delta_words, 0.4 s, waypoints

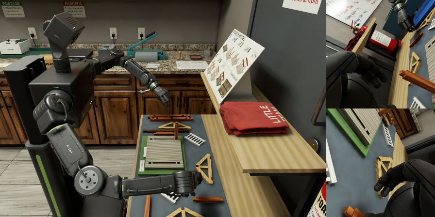R 126 726 619, 33 94 7, 13 -12 98, 34, tips 13 16 104, 20 62 105, 5 63 105, -8 34 56, -18 33 51. L 21 610 1099, 50 83 -25, -31 44 84, 34, tips 12 -16 104, 20 -63 105, 5 -63 105, -8 -33 55, -18 -33 50. Base. Camera 812, 0 50 87, 100 0 0

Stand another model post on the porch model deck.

R right 26 down 30 near 2 tipnear 7 ccw 6 tipright 8 open 1t500500500i500500500m500500500r500500499l500501500 L left 26 up 9 away 32 tipnear 10 ccw 3 tipleft 17 close 1t500501501i500500500m500500500r500500500l500500500 B500500500
